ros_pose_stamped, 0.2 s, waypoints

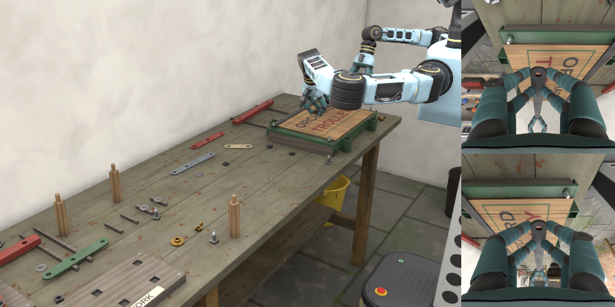R 447 -184 988, 1 42 -91, -100 1 -1, 18, tips 18 -16 130, 19 18 131, -19 12 131, -19 -10 132. L 449 176 988, 0 -41 -91, 100 -1 0, 18, tips 18 17 131, 19 -17 130, -19 -11 132, -19 11 131. Base. Camera -288 1703 1593, 54 -73 -42, -80 -59 -1
right_pose: {position: {x: 0.4466, y: -0.1842, z: 0.9876}, orientation: {x: -0.687, y: 0.694, z: 0.149, w: 0.155}}
right_gripper: {position: 0.0176}
right_thumb: {thumb_x: 0.0183, thumb_y: -0.0159, thumb_z: 0.1304}
right_index: {index_x: 0.0186, index_y: 0.0180, index_z: 0.1309}
right_middle: {middle_x: -0.0186, middle_y: 0.0122, middle_z: 0.1315}
right_ring: {ring_x: -0.0186, ring_y: -0.0100, ring_z: 0.1315}
left_pose: {position: {x: 0.4492, y: 0.1758, z: 0.9877}, orientation: {x: 0.694, y: 0.689, z: -0.149, w: 0.148}}
left_gripper: {position: 0.0177}
left_thumb: {thumb_x: 0.0184, thumb_y: 0.0172, thumb_z: 0.1306}
left_index: {index_x: 0.0186, index_y: -0.0166, index_z: 0.1304}
left_middle: {middle_x: -0.0186, middle_y: -0.0109, middle_z: 0.1316}
left_ring: {ring_x: -0.0186, ring_y: 0.0113, ring_z: 0.1314}
base: {forward: 0.0000, left: 0.0000, turn_left: 0.000}

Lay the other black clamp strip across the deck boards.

right_pose: {position: {x: 0.4372, y: -0.1838, z: 0.9809}, orientation: {x: -0.687, y: 0.694, z: 0.149, w: 0.155}}
right_gripper: {position: 0.0028}
right_thumb: {thumb_x: 0.0183, thumb_y: -0.0035, thumb_z: 0.1252}
right_index: {index_x: 0.0186, index_y: -0.0028, index_z: 0.1220}
right_middle: {middle_x: -0.0186, middle_y: -0.0098, middle_z: 0.1205}
right_ring: {ring_x: -0.0186, ring_y: 0.0120, ring_z: 0.1195}
left_pose: {position: {x: 0.4398, y: 0.1762, z: 0.9810}, orientation: {x: 0.694, y: 0.690, z: -0.147, w: 0.146}}
left_gripper: {position: 0.0029}
left_thumb: {thumb_x: 0.0183, thumb_y: 0.0044, thumb_z: 0.1257}
left_index: {index_x: 0.0186, index_y: 0.0033, index_z: 0.1207}
left_middle: {middle_x: -0.0186, middle_y: 0.0121, middle_z: 0.1196}
left_ring: {ring_x: -0.0186, ring_y: -0.0097, ring_z: 0.1205}
